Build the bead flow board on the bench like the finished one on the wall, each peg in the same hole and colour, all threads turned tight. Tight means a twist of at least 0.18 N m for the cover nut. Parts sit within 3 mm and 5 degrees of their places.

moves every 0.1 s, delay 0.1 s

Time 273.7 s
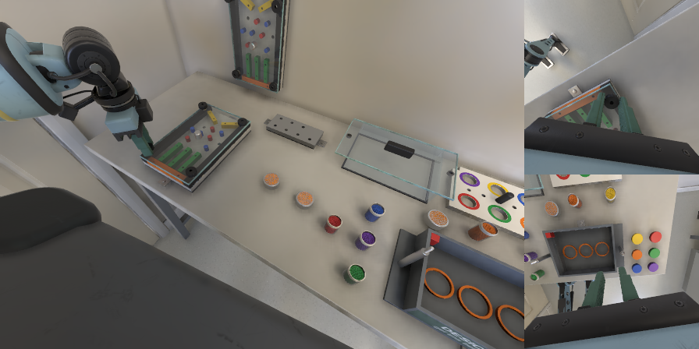C553 R607564245500600501591501459026e633535177 L431596342500600501473499596025e370542295

L500500500500509500500
L500500500500532500500
L500500500500551500500
L500500500500558500500
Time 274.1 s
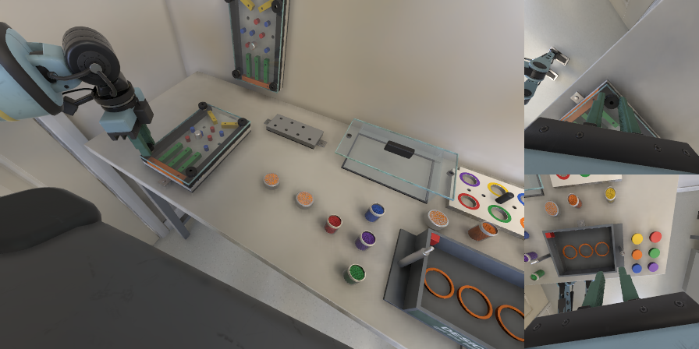C553 R607564245500600501591501459026e633535177 L431596342500600501503499600024e370542295

L500500500500559500500
L500500500500560500500
L500500500500560500500e499498500
L500500500500560500500
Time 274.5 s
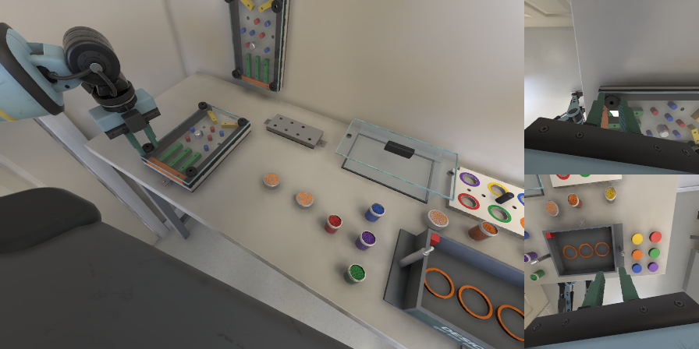C553 R607564245500600501591501459026e633535177 L431596342500600501579499562024e370542295

L500500500500560500500
L500500500500560500500
L500500500500559500500
L500500500500559500500
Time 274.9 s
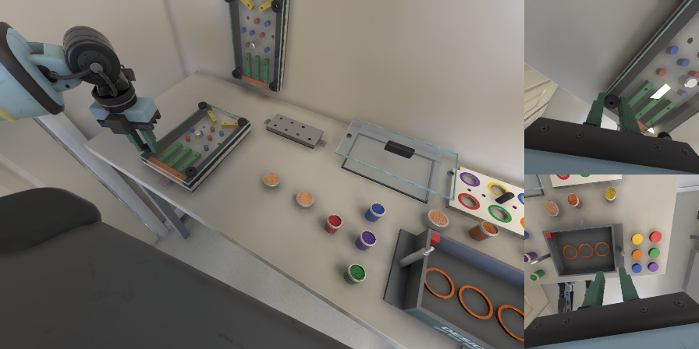C553 R607564245500600501591501459026e633535177 L431596342500600500598500479024e370542295

L500500500500560500500e499497500
L500500500500560499500
L500500500500560499500
L500500500500560500500
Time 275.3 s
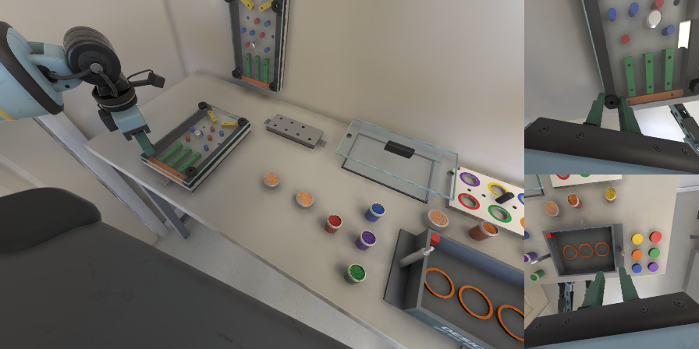C553 R607564245500600501591501459026e633535177 L431596342500600501546501411024e370541295

L500500500500559500500
L500500500500559500500
L500500500500560500500
L500500500500560500500
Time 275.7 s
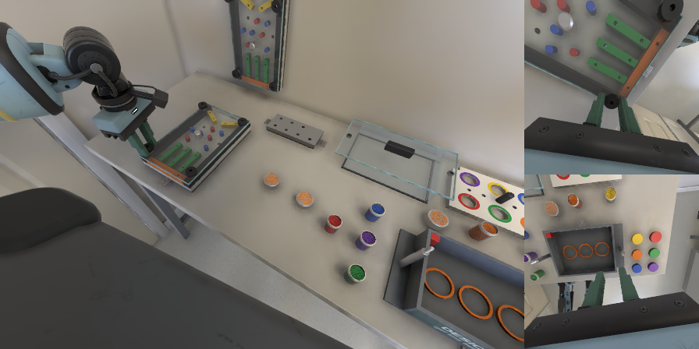C553 R607564245500600501591501459026e633535177 L431596342500600501461501408024e370542295

L500500500500560500500e499497500
L500500500500560500500
L500500500500559500500
L500500500500559500500
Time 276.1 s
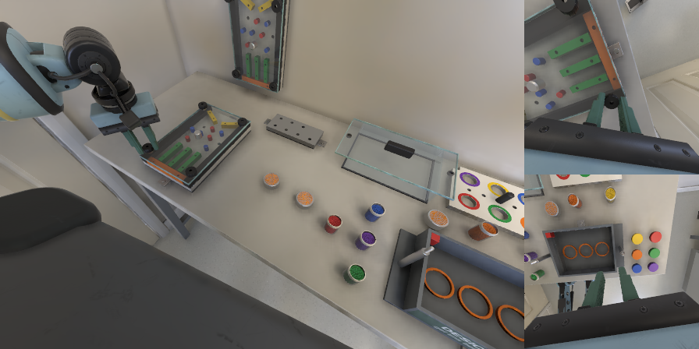C553 R607564245500600501591501459026e633535177 L431596342500600501404500471024e370541295

L500500500500560500500
L500500500500560500500
L500500500500551500500
L500500500500528500500
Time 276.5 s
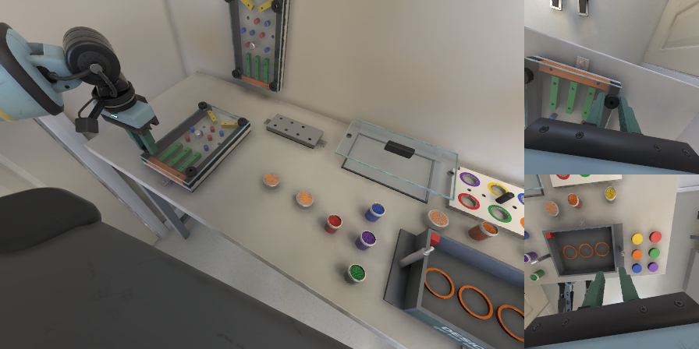C553 R607564245500600501591501459026e633535177 L431596342500600501416500554024e370542295

hold
L500500500500501500500
hold
hold
L500500500500500500510
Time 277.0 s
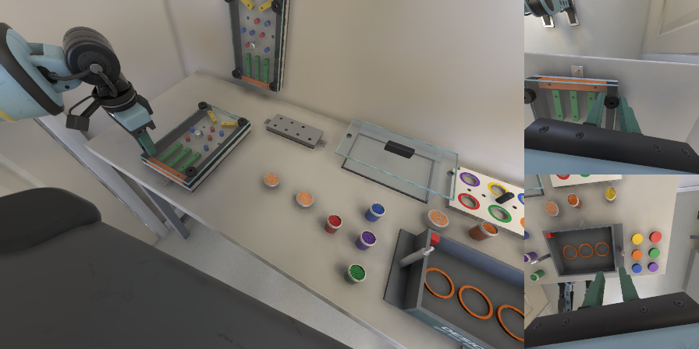C553 R607564245500600501591501459026e633535177 L431596342500600501425500566024e370542295

L500500500500500500508
hold
hold
L500500500500491500500
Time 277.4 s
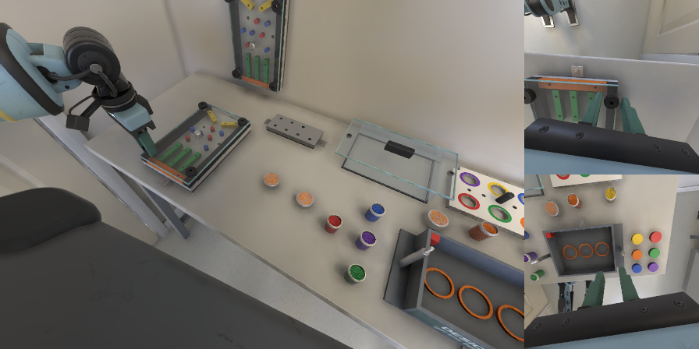C553 R607564245500600501591501459026e633535177 L431596342500600501425500566032e370542295

L500500500500468500500e499497500
L500500500500449500500
L500500500500442500500
L500500500500441500500
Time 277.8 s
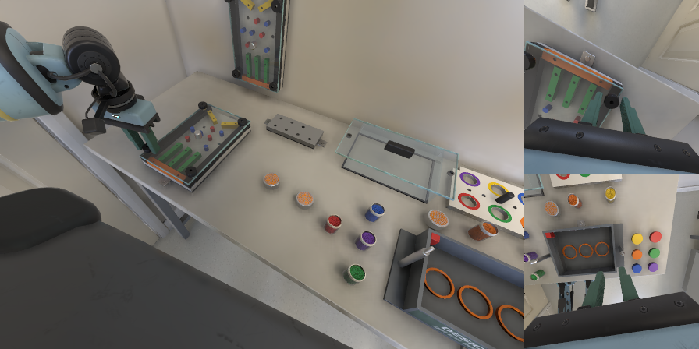C553 R607564245500600501591501459026e633535177 L431596342500600501402500520032e370541295

L500500500500440500500
L500500500500440500500
L500500500500441500500
L500500500500441500500e500497501
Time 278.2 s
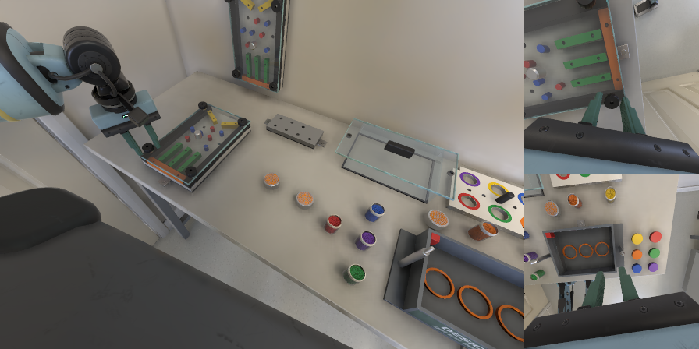C553 R607564245500600501591501459026e633535177 L431596342500600501422500438032e370542295

L500500500500440499500
L500500500500440499500
L500501500500440500500
L500500500500440500500
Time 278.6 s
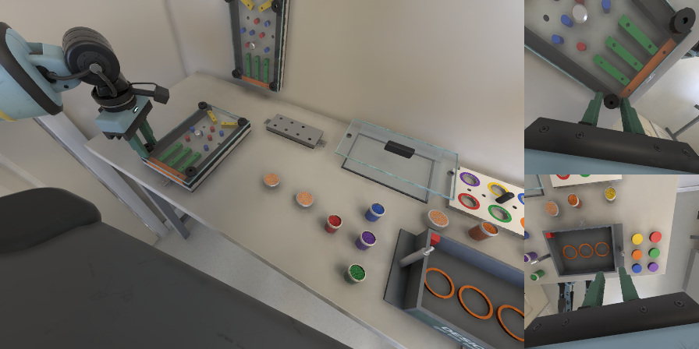C553 R607564245500600501591501459026e633535177 L431596342501600501487501401032e370541295

L500500500500441500500
L500500500500441500500
L500500500500441500500
L500500500500440500500e500497501
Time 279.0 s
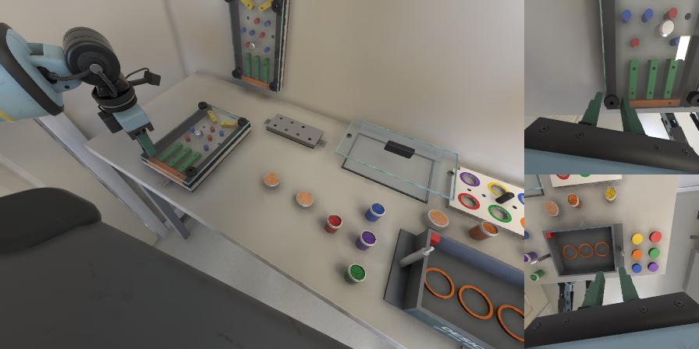C553 R607564245500600501591501459026e633535177 L431596342500600501576500434032e370542295

L500500500500440500500
L500499500500440500500
L500500500499441500500
L500500500500441500500
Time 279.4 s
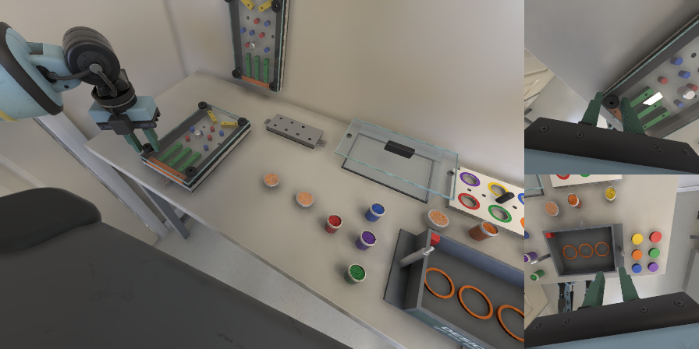C553 R607564245500600501591501459026e633535177 L431596342500600501599500517032e370541295

L500501500500440500500
L500500500500440500500
L500500500500441500500
L500500500500441500500e499497500
